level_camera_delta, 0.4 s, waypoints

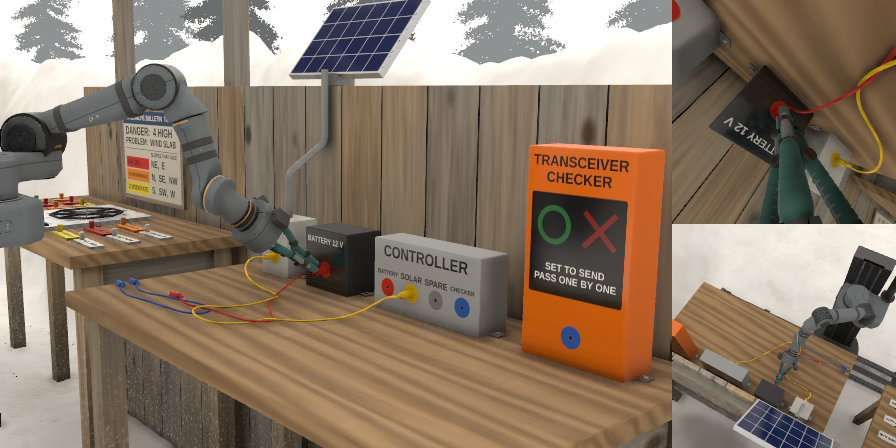R -54 387 1762, 65 60 46, -49 80 -36, 2. Base. Camera 452, 0 16 99, 100 0 0

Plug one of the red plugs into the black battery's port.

R515500517500500500499 B500500500
